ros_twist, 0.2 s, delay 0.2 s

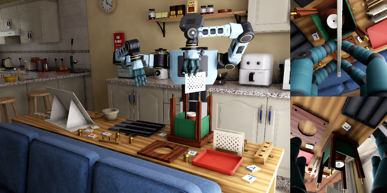R 409 -275 340, -3 21 -98, -99 -16 0, 112, tips 19 -66 131, 19 66 131, -19 66 131, -19 -66 131. L 393 10 392, -1 1 -100, 74 67 0, 0, tips 18 9 130, 19 -8 131, -19 -8 130, -19 9 130. Base. Camera 1811 119 556, -95 -25 -20, -25 97 -2

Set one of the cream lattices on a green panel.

right_twist: {linear: {x: 0.000, y: 0.000, z: 0.000}, angular: {x: 0.00, y: 0.00, z: 0.00}}
right_gripper: {position: 0.112}
right_thumb: {thumb_x: 0.000, thumb_y: 0.000, thumb_z: 0.000}
right_index: {index_x: 0.000, index_y: 0.000, index_z: 0.000}
right_middle: {middle_x: 0.000, middle_y: 0.000, middle_z: 0.000}
right_ring: {ring_x: 0.000, ring_y: 0.000, ring_z: 0.000}
left_twist: {linear: {x: -0.051, y: -0.139, z: -0.016}, angular: {x: -0.01, y: -0.01, z: 0.69}}
left_gripper: {position: 0.000}
left_thumb: {thumb_x: 0.000, thumb_y: 0.000, thumb_z: 0.000}
left_index: {index_x: 0.000, index_y: 0.000, index_z: 0.000}
left_middle: {middle_x: 0.000, middle_y: 0.000, middle_z: 0.000}
left_ring: {ring_x: 0.000, ring_y: 0.000, ring_z: 0.000}
cmd_vel: {linear: {x: 0.000, y: 0.000}, angular: {z: 0.00}}
